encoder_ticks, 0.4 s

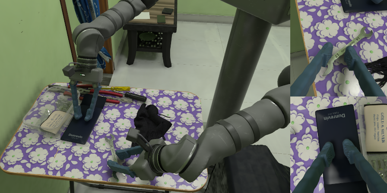R joints 62 5 -56 43 -141 69 -37, 760 -14 28, 35 35 -87, 71 -71 0, 18. L joints 56 27 -54 41 -91 66 -94, 744 198 24, 36 -69 -63, -89 -45 -1, 24. Camera 898 574 630, -40 -62 -67, -84 54 1
2754,2105,1405,2532,445,2838,1628,18,2688,2357,1433,2515,1011,2801,977,24

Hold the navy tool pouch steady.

2749,2084,1390,2543,393,2824,1748,18,2591,2509,1457,2730,1017,2764,1065,19
